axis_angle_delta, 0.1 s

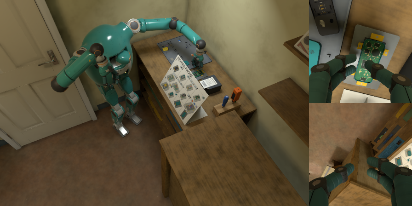R 391 -256 1236, 26 2 -97, -23 97 -4, 22, tips 0 -20 145, 12 19 146, -12 19 147. L 500 473 893, -1 1 -100, 99 -14 -1, 14, tips 0 16 146, 12 -15 147, -12 -15 147. Base. Camera 1195 -707 2275, -42 40 -82, 73 69 -3

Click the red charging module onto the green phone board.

right position: 0.0 0.0 0.0; gripper: 2.2; thumb: 0.0 0.0 0.0; index: 0.0 -0.1 0.0; middle: 0.0 0.0 0.0
left position: -2.3 3.4 0.1; rotation: 0.01 0.01 1.00 20.4; gripper: 1.0; thumb: 0.0 -0.2 -0.1; index: 0.0 0.2 -0.1; middle: 0.0 0.2 -0.1
base: 0.0 0.0 0.0
